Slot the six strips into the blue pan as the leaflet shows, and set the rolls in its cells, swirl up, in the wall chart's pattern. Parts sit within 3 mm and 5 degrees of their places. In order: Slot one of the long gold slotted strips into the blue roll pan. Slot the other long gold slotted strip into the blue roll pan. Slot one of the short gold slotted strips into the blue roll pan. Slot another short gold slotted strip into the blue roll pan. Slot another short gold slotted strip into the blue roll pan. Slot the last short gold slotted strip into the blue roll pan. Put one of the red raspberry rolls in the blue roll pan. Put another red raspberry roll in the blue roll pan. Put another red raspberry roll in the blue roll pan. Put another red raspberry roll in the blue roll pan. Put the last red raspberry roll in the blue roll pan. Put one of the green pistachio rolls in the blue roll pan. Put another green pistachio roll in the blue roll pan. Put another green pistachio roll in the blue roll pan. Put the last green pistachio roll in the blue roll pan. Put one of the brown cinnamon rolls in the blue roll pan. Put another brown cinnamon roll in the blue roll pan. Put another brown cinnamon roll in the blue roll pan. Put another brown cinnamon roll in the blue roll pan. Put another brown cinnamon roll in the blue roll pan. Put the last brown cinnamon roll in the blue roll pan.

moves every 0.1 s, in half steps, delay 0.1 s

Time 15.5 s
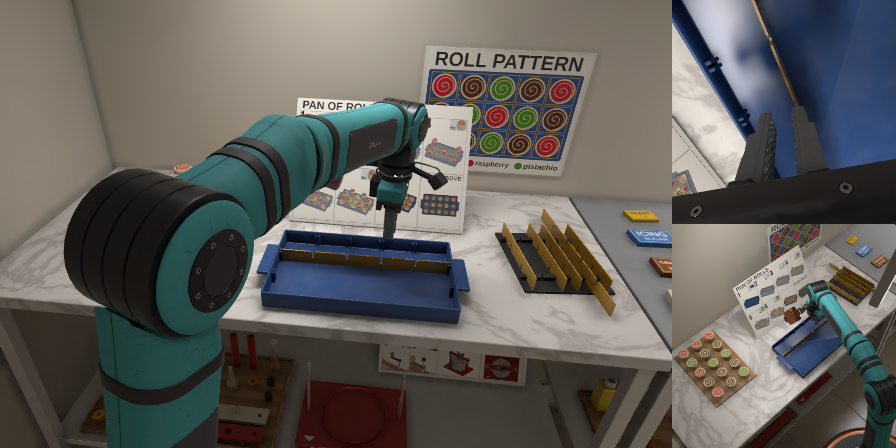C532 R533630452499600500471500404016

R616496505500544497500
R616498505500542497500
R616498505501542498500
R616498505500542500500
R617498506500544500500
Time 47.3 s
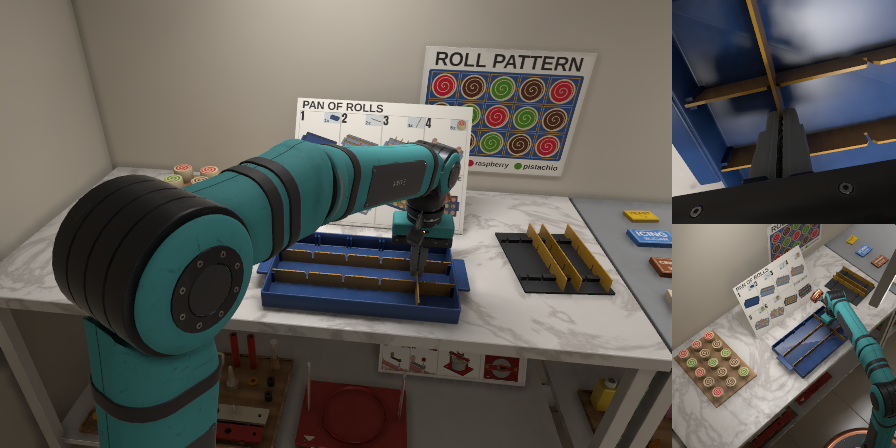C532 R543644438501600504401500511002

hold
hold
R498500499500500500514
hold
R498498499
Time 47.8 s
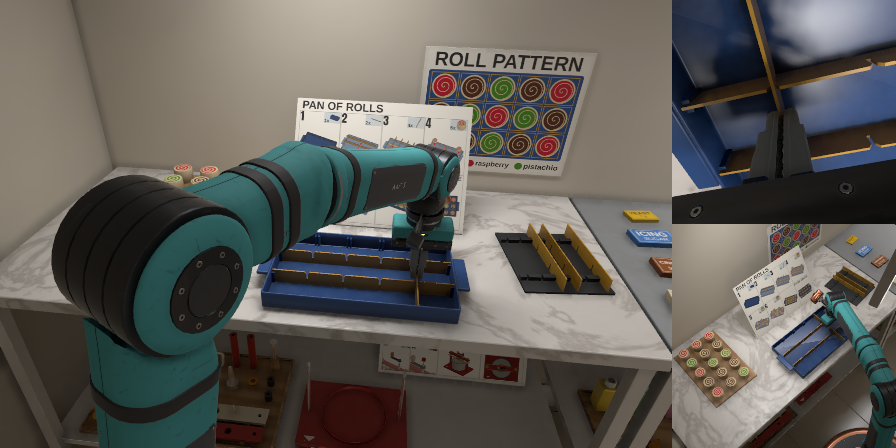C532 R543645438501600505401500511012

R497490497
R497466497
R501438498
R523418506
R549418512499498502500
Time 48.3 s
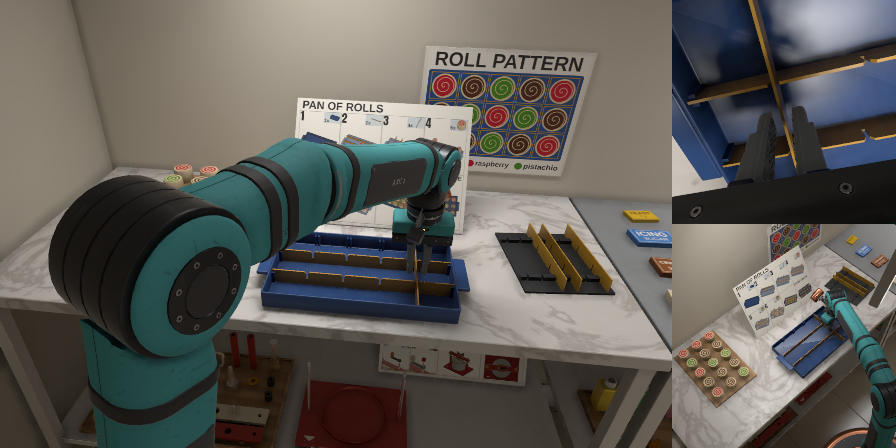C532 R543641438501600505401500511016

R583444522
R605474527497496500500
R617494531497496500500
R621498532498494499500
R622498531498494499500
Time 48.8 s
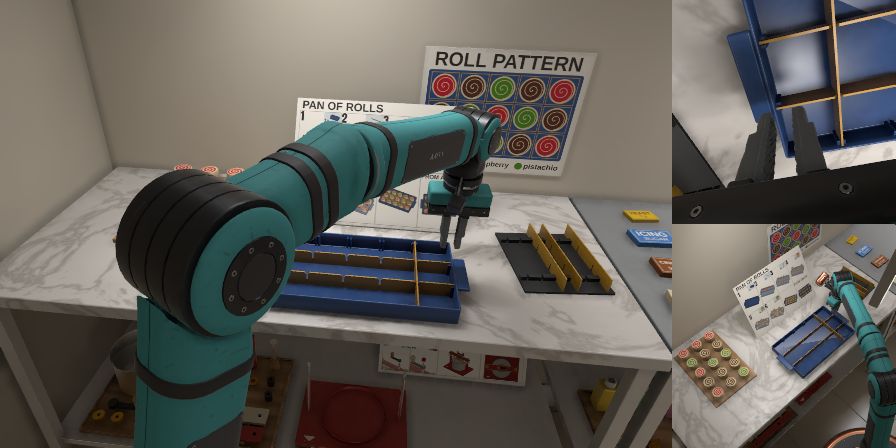C532 R562630444500600503400500509016

R621496530
R621498530498496499500
R619498531498496499500
R621498532497494500500
R619498531
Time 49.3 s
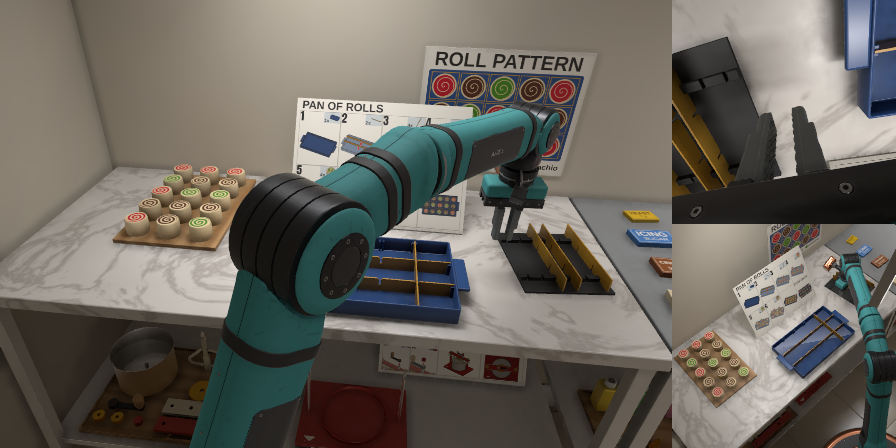C532 R590630452500600502400500505016

R615506530498496499500
R603516526498496499500
R573532519
R542544509498498499500
R515534504
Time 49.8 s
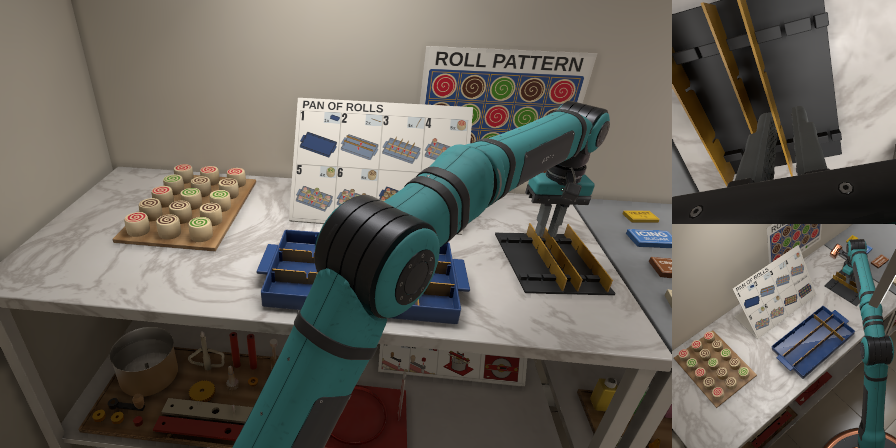C532 R615633459499600500400499501016

hold
hold
hold
R497514497
R497530497
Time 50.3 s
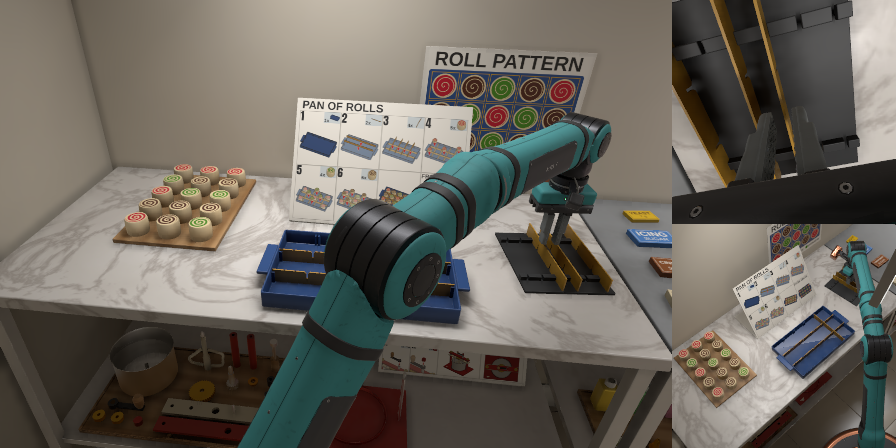C532 R617638460500600500400500501016

R498542499
R498536499
R498524499
hold
hold
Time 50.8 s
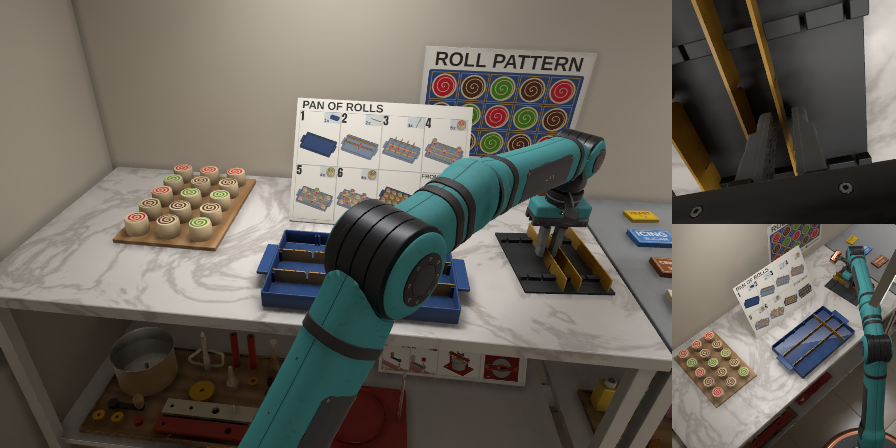C532 R617646460500600500400500501016

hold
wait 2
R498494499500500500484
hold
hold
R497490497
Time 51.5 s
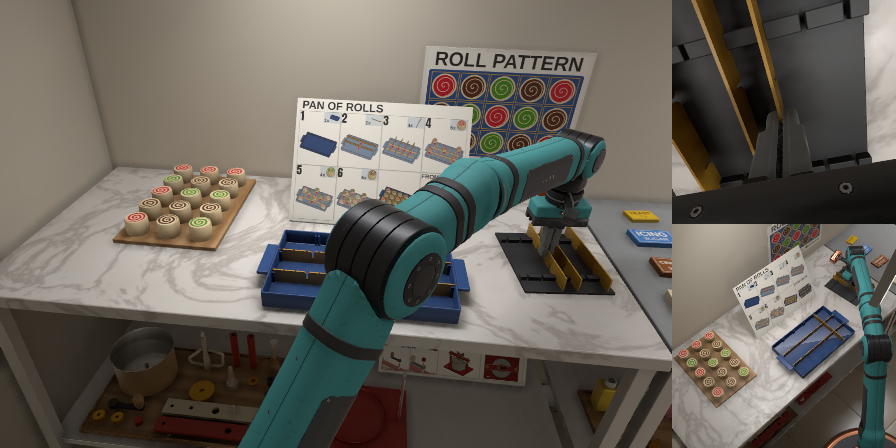C532 R617646460500600500400500501002

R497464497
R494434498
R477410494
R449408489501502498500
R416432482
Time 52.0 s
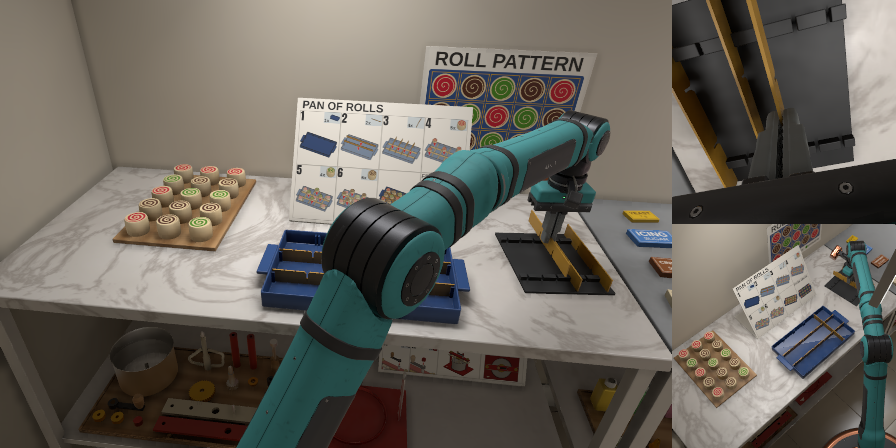C532 R615635459500600500400500501002

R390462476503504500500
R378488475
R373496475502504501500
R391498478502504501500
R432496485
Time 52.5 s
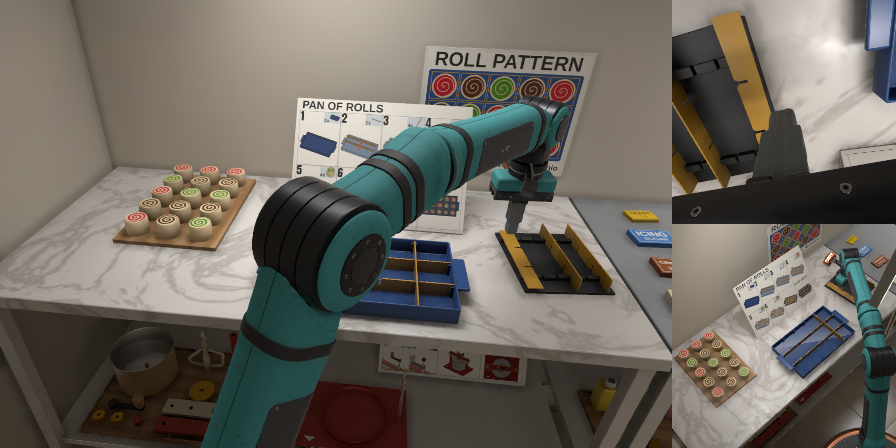C532 R590629454501600501400500504000

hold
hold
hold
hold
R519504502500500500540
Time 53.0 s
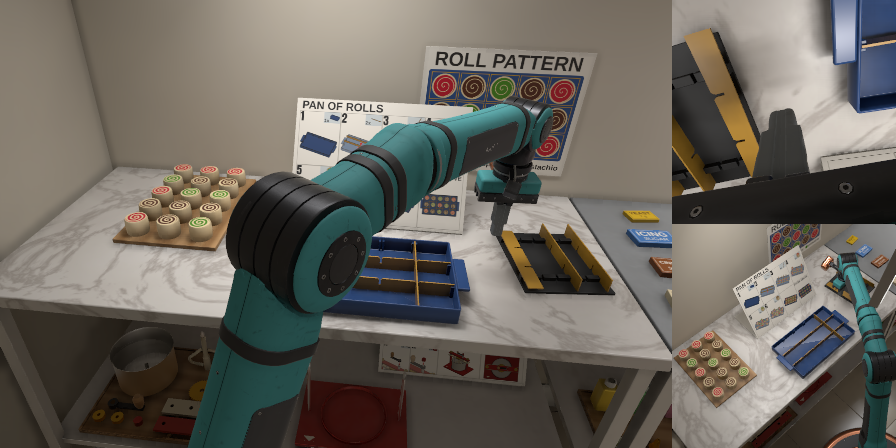C532 R584628453500600502400500505000

R541512510498498499540
R568524518497498500540
R577526520497496500521
R571524517
R554518513
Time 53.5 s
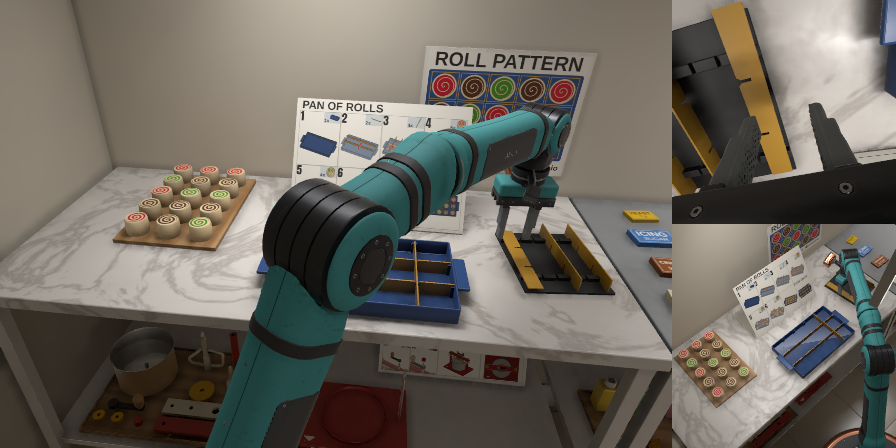C532 R597633456500600500400500503044

R531508507
hold
hold
hold
hold
R498518499
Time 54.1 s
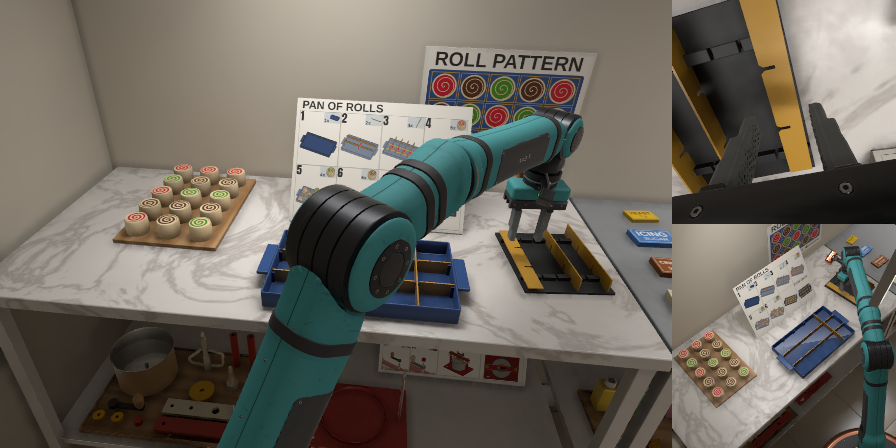C532 R602635458500600500400500503044

R498536499500498500500
R498548499
R498544499
R498538499
R498532499
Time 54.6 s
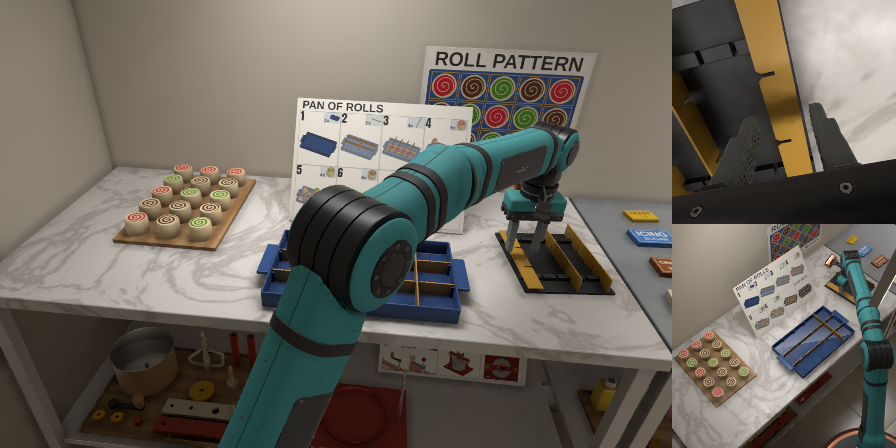C532 R602643458500600500400500502044

R498520499
hold
hold
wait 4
R500494497
hold
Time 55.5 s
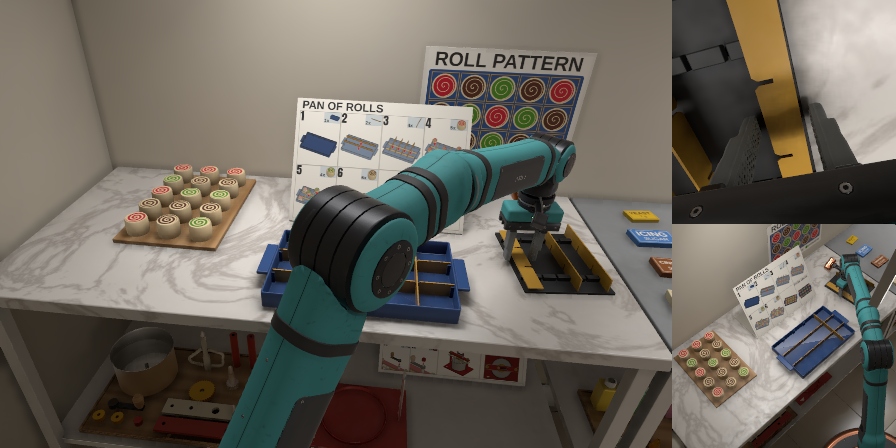C532 R602647458500600500400500502044

hold
hold
R497496497500500500460
R497496497500500500460
R498496499500500500468
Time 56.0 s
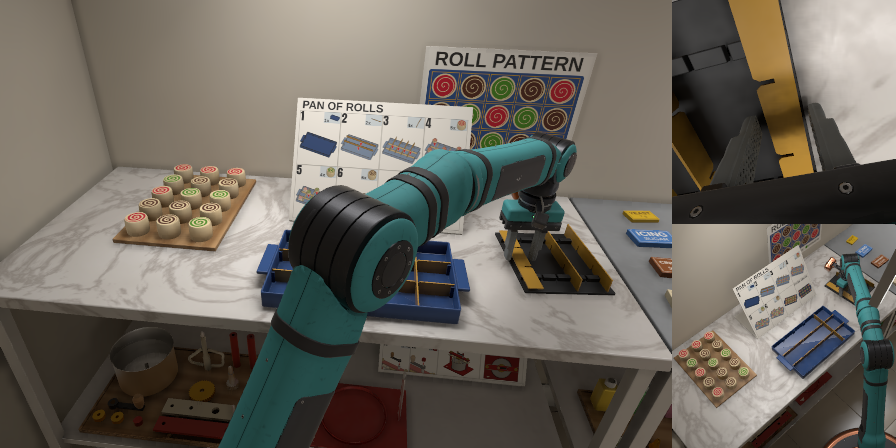C532 R603647458500600500400500502032

R498496499
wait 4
R498490499
R498462499
R491432498
R467416496
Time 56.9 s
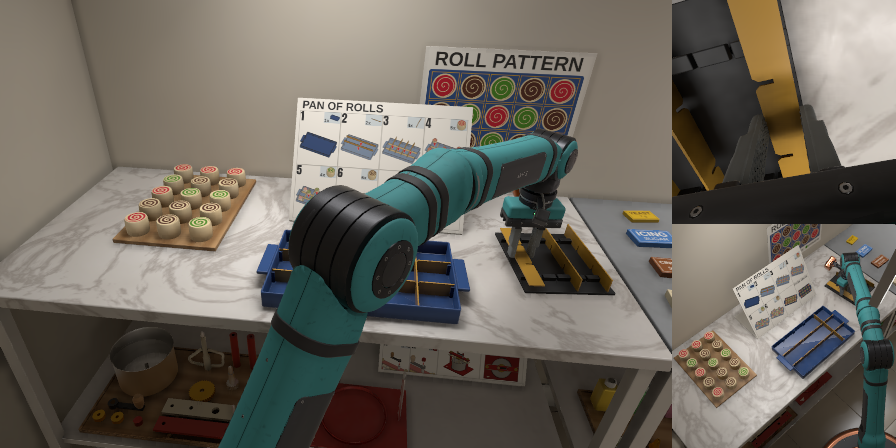C532 R603644458500600500400500502029

R437420492501502498500
R402446489
R382472486500502500500
R369492486499502502500
R369498486499504502500
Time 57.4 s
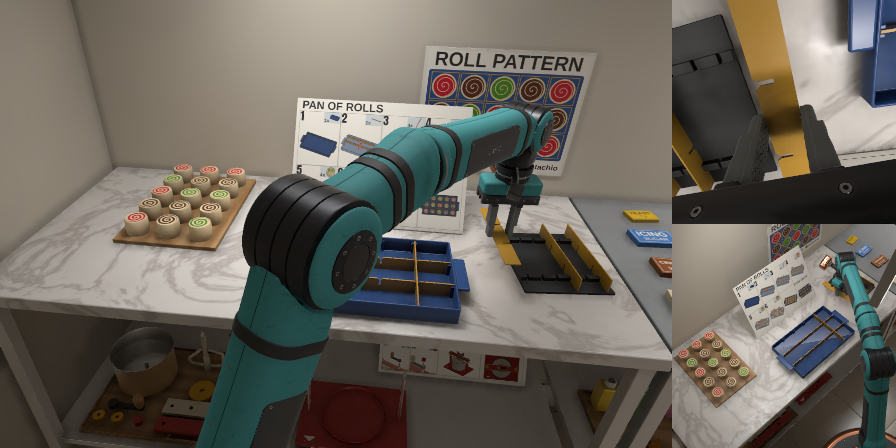C532 R585632456500600500400500503029

R367498486
R367496486500502500500
R367496486502502501500
R367496486502504501500
R368498487
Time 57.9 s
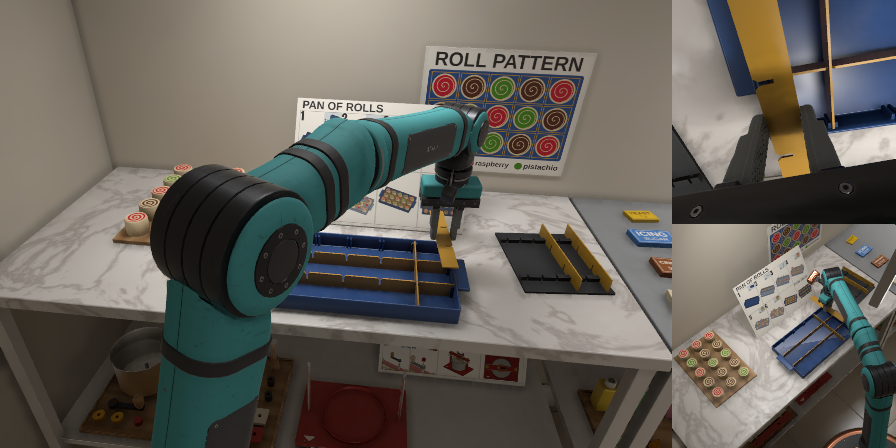C532 R555632453500600500400500505029

R368498487500504500500
R369496486
R368496484
R368496484502502501500
R367498486
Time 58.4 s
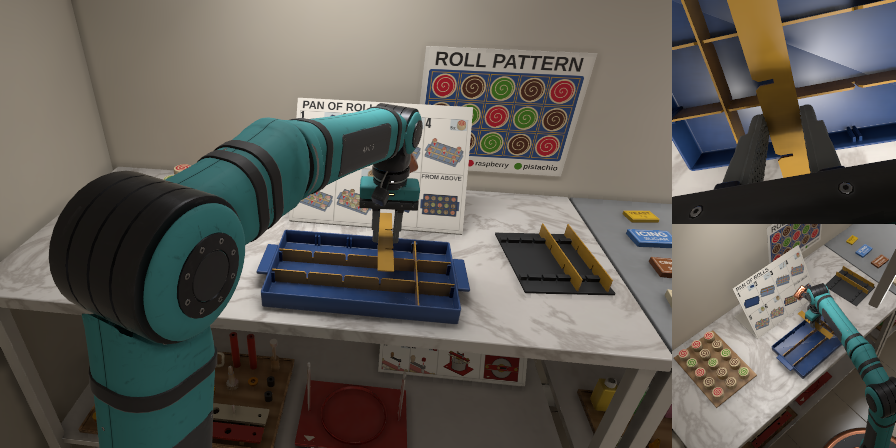C532 R525632449501600500400501507029

R368496487500504503500
R368496487
R371500487499504502500
R379508486
R412522490
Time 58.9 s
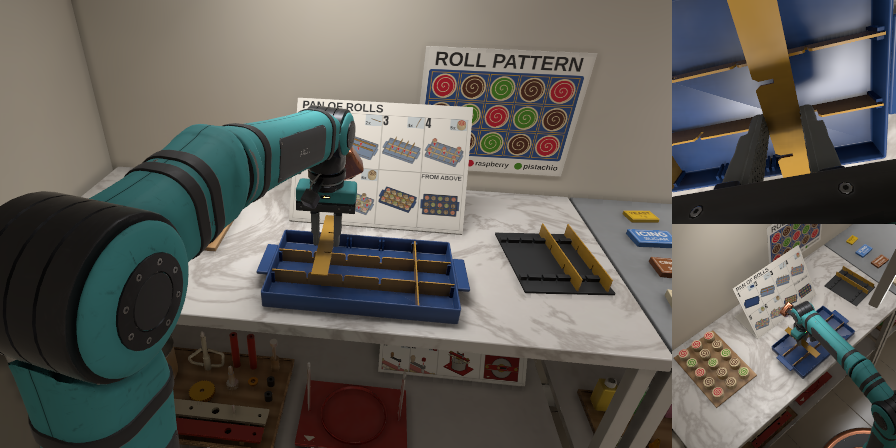C532 R495632446501600500400501510029

R448540494
R480548499
R494544501
R500526497
R500510497
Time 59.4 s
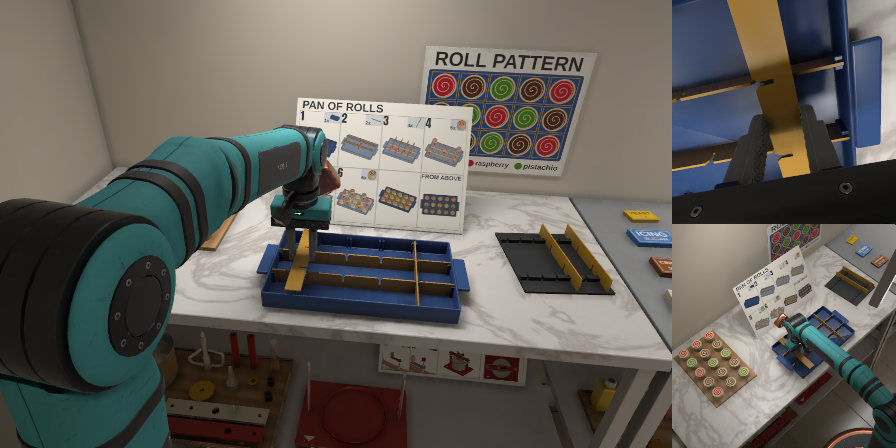C532 R486641445500600500401500510029

hold
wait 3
R501498498
hold
hold
hold
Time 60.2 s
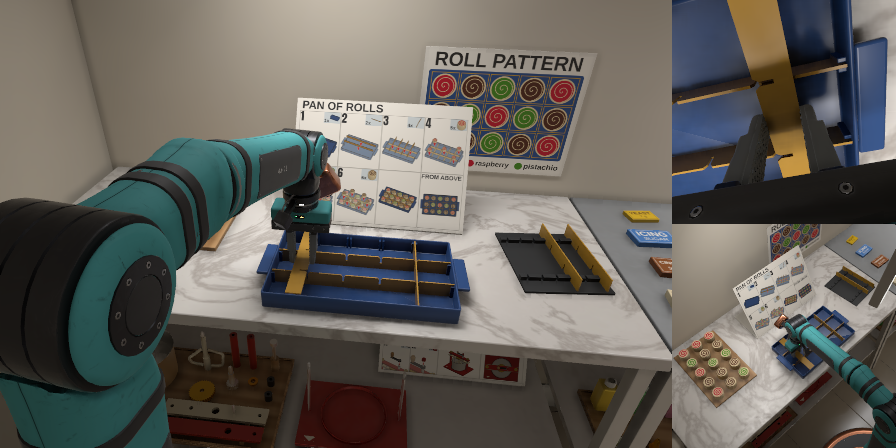C532 R486642445500600500401500510029

R498498499500500500527
R498496499
hold
R500492497501500498500
R500474497501500496500
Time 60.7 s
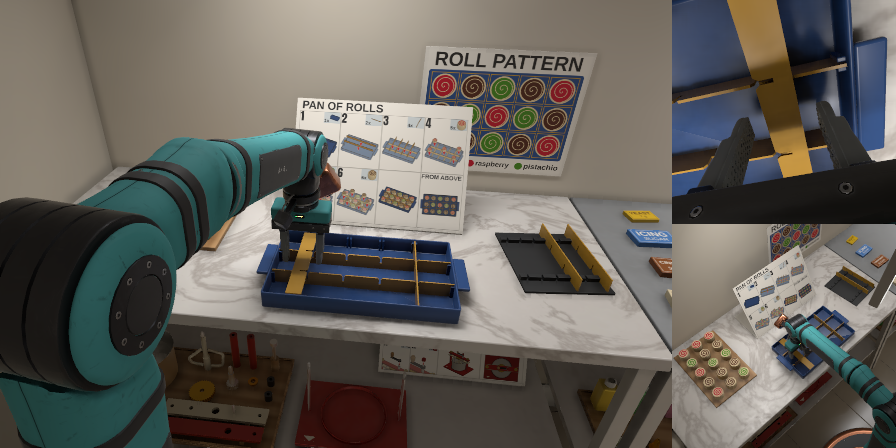C532 R486642445500600500401500510056

R498454499499500489500
R496452499496500476500
R494466501495500465500
R493480499496500458500
R493486499494500456500
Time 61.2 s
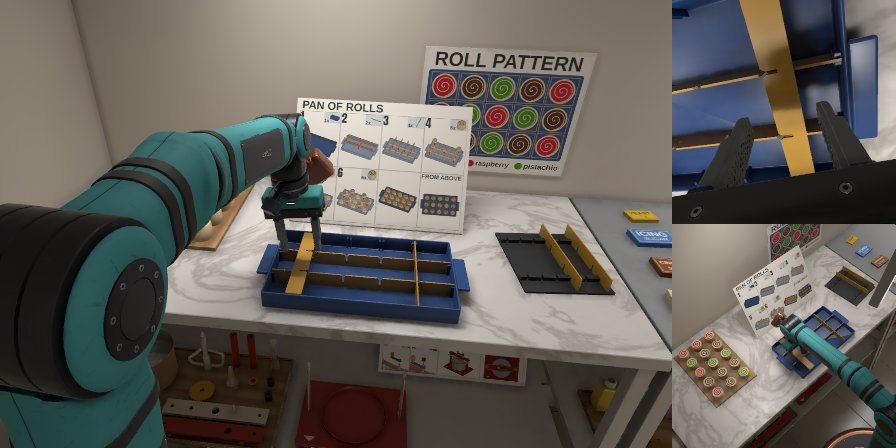C532 R485635445516599498402516510056

R493490499494500456500
R493492499494500456500
R493492499494500456500
R493490499494500456500
R493490499494500456500
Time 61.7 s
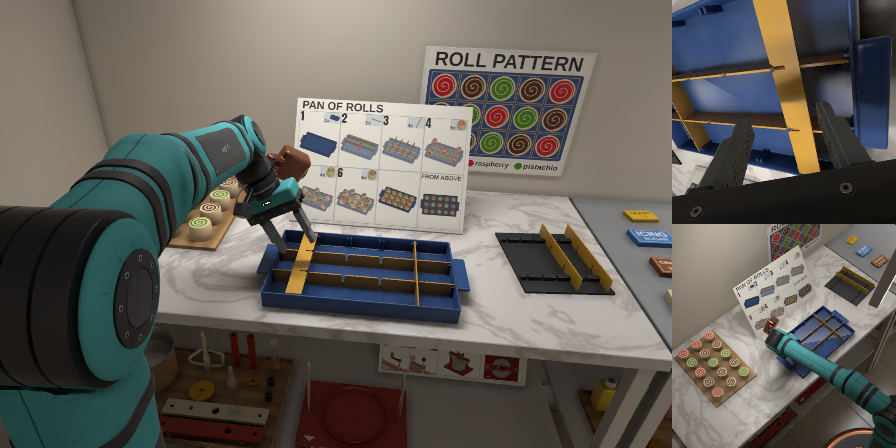C532 R484633445548587495413549509056

R493492499494500456500
R493500499496500461500
R494506501497500469500
R496510499498500480500
R498510499498500490500
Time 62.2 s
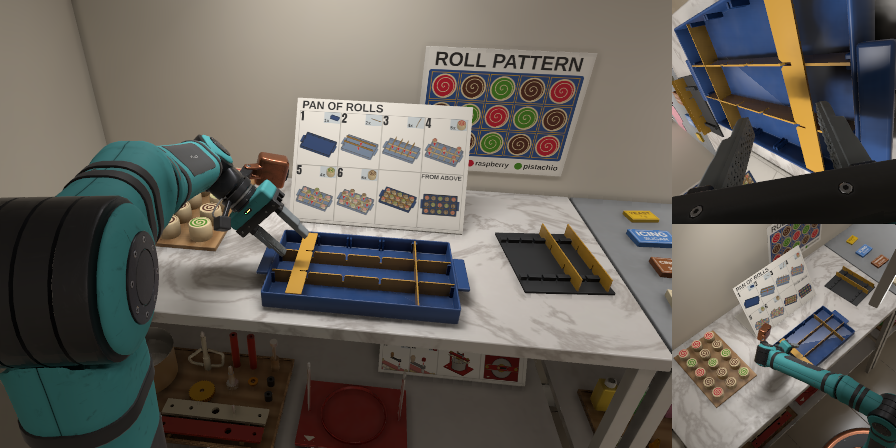C532 R482633445572569493431572508056

hold
hold
hold
R511508493
R520520491
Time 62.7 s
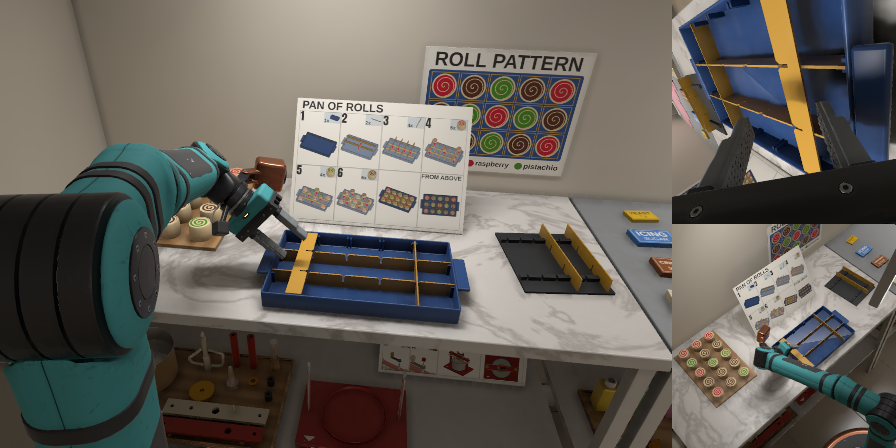C532 R482634445574567492433574507056

R529526490
R529526493
R531524494
R528522494
R519514495
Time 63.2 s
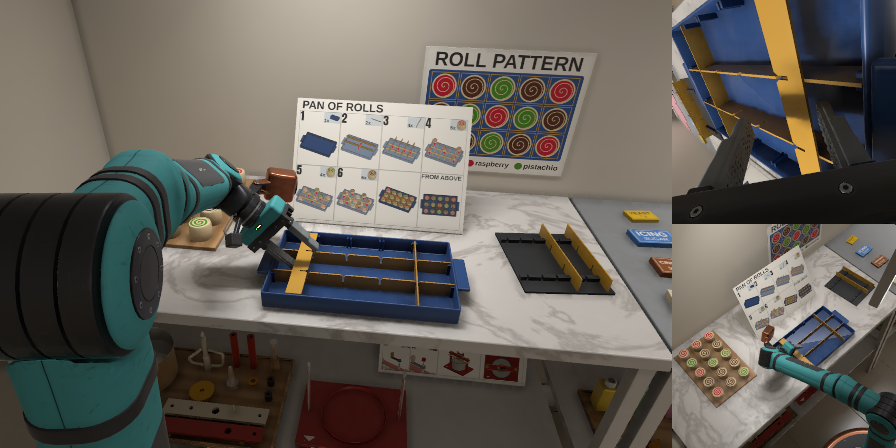C532 R489640444574567492433574507056

hold
hold
hold
R498496499500500500460
R498496499500500500460
R498496499500500500460
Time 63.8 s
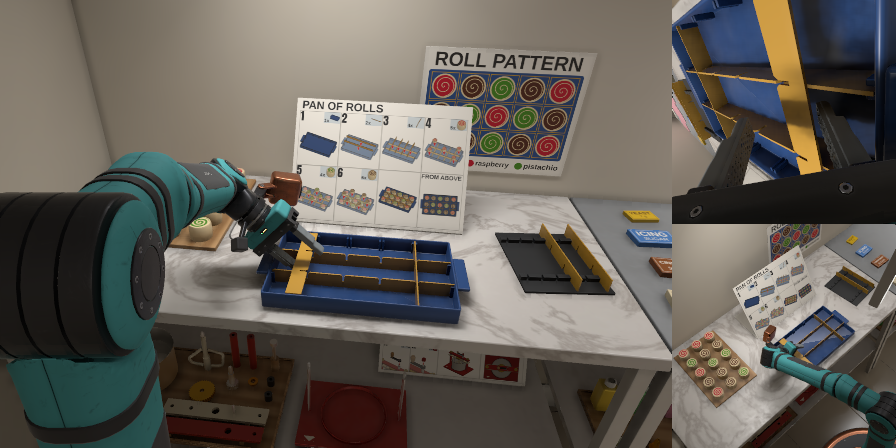C532 R490641444574567492433574507053

R501498498501500498469
hold
hold
hold
R500492497
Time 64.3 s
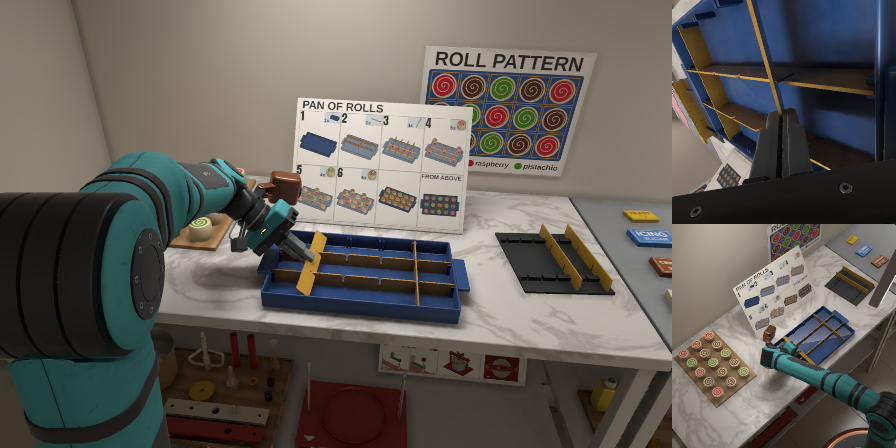C532 R490641444574567492434575507001

R500468497
R500442497500500503500
R500432497501500514500
R501440498505500525500
R501464498508500535500
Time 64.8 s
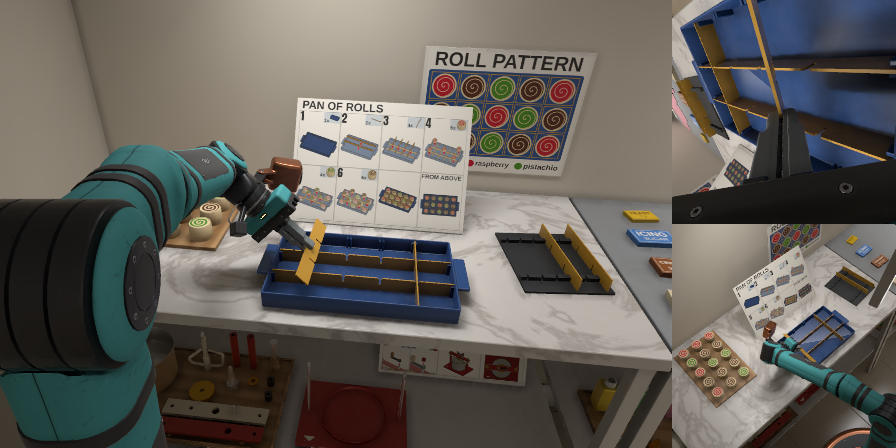C532 R490632444571570492430571508001

R500482500508500540500
R500494500507498542500
R500498500507498542500
R498500499508498540500
R497502500510500542500
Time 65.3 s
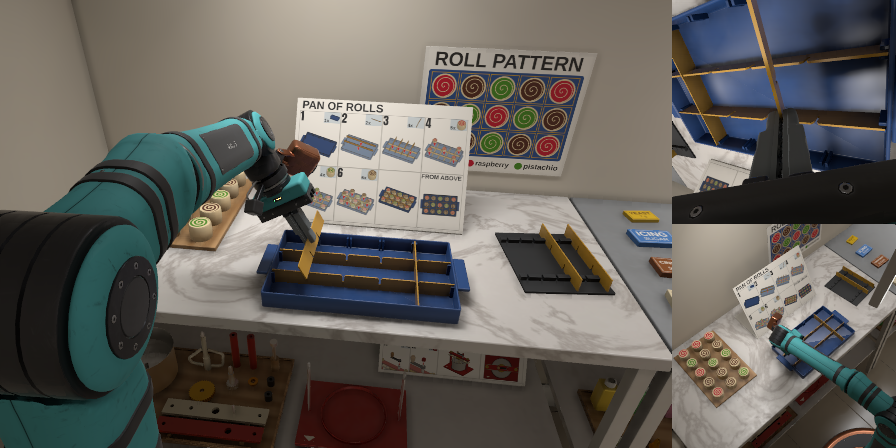C532 R490629444546589497412546510001

R498502499508500540500
R497502500508500538500
R497504500506498536500
R497506500508498535500
R498508499506500531500
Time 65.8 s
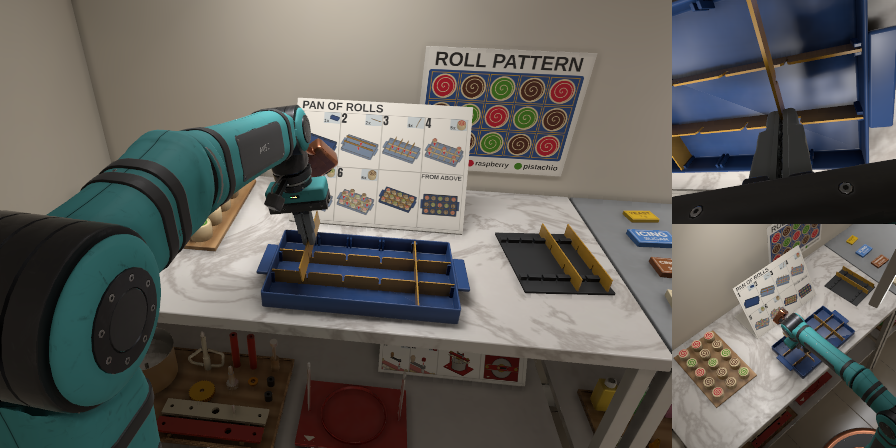C532 R490631444517599502402516511001

R498510499505500525500
R498512499503500518500
R500512497
R498506499502500504500
hold
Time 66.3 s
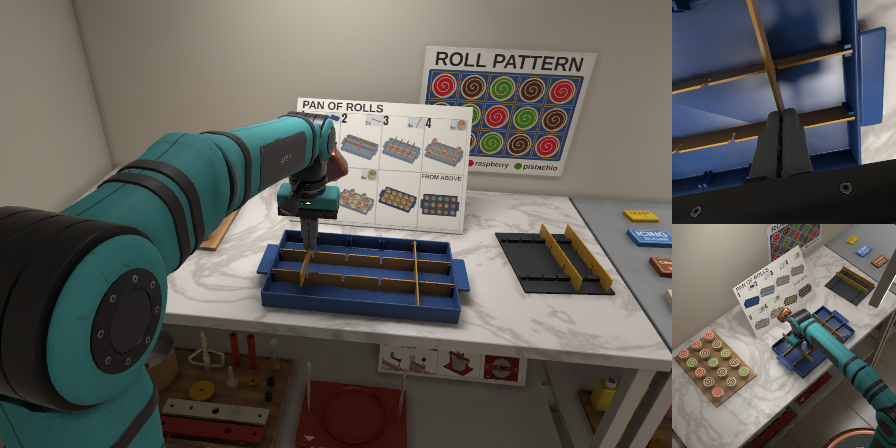C532 R490634444501600504401500511001

R498498499
R500498497
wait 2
R500494497497500500500
R500490497494500501500
R500490497494500501500
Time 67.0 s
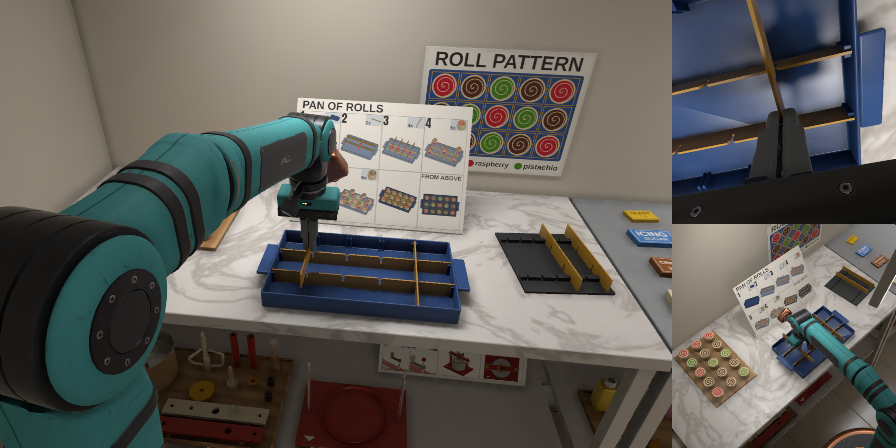C532 R490634444500600504401500511001

R498490496494500501500
hold
R498494496497500500500
R500496497497500500500
hold
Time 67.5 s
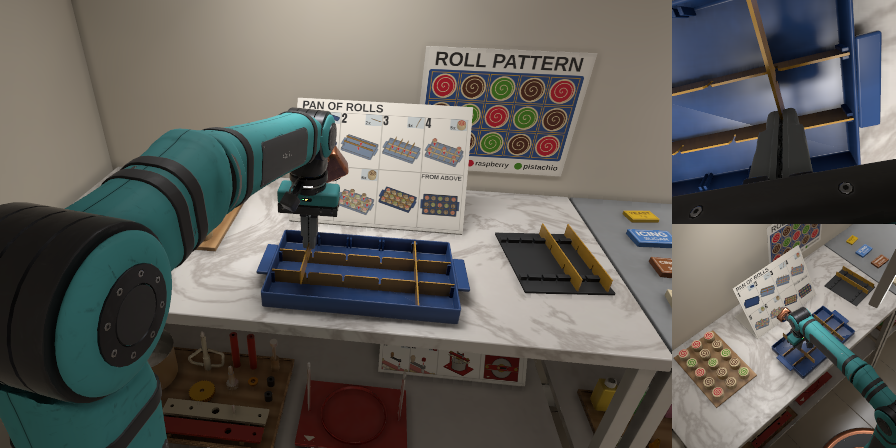C532 R490632444500600500401500511001

hold
hold
R498498499500500500506
R497502497
R498506496
R500510497
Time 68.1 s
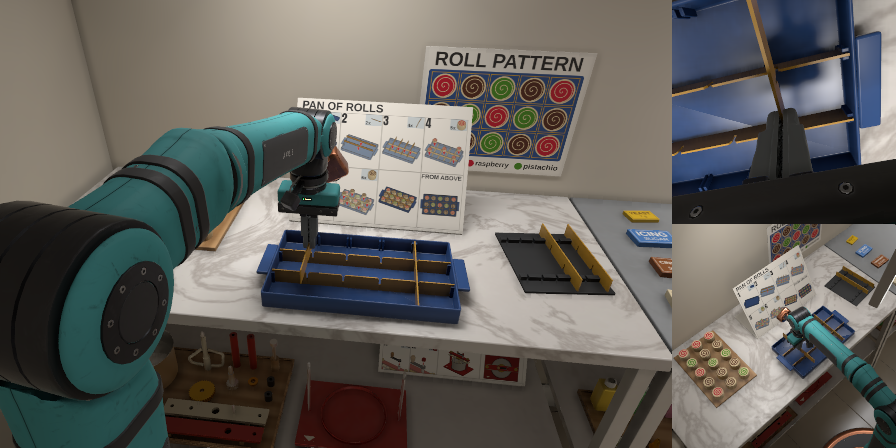C532 R490632444500600499401500511002

R500510497
R501512498
R500512497
R501512498
R500510500
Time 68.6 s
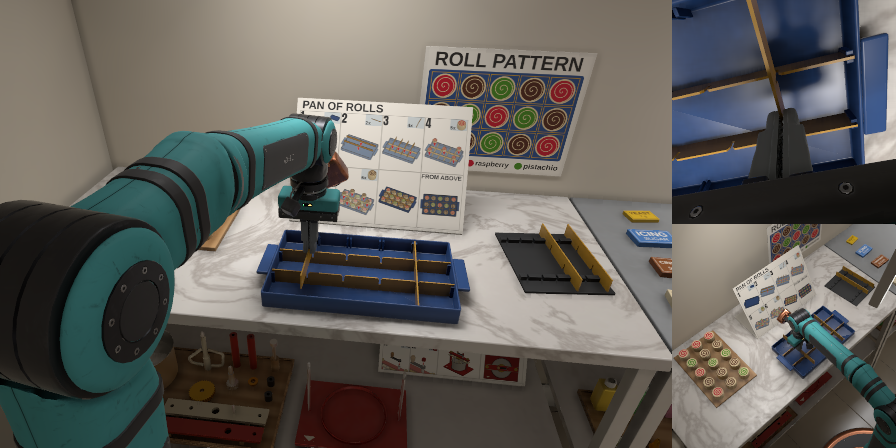C532 R490635444500600499401500511002

R500508500
R497506500
R496504499
R493502499
R494502498
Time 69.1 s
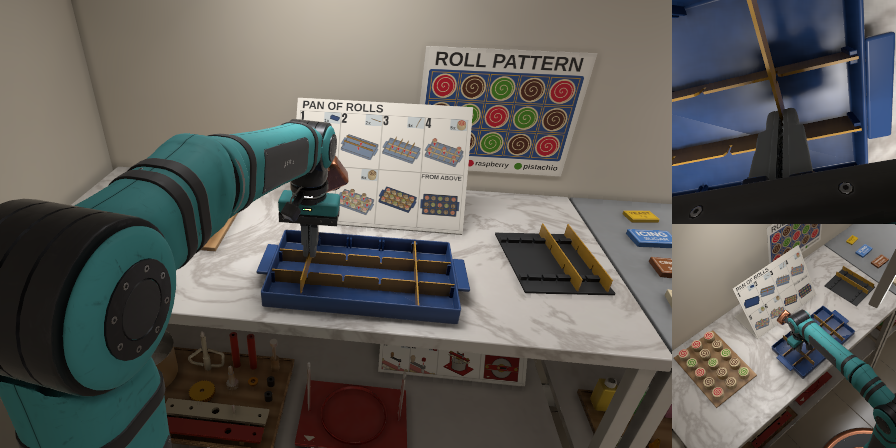C532 R490638444500600500401500511002

R497504497
R500506497
R501508498
R501508498
R501506498
